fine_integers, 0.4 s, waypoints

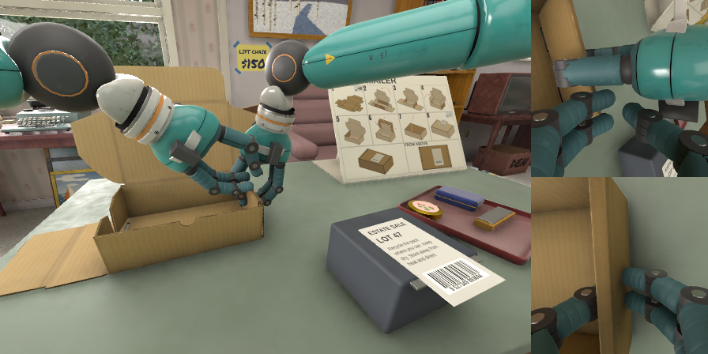R 572 -95 42, 16 24 -96, 10 -97 -22, 5, tips 0 -12 144, 12 9 145, -12 10 146. L 520 -84 115, 27 -74 -62, -22 -67 71, 6, tips 0 11 146, 12 -12 147, -12 -12 147. Base. Camera 193 -24 251, 89 -24 -39, -26 -97 0
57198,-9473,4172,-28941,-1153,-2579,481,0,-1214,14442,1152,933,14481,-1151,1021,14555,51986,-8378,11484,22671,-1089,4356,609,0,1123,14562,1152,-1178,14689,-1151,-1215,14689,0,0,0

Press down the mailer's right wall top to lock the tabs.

57123,-9597,3782,-28985,-1140,-2512,0,0,124,13798,1151,344,14313,-1151,401,14349,52123,-9297,10465,22593,-1060,4329,18,0,424,14511,1151,-431,14686,-1151,-468,14687,-4,3,0
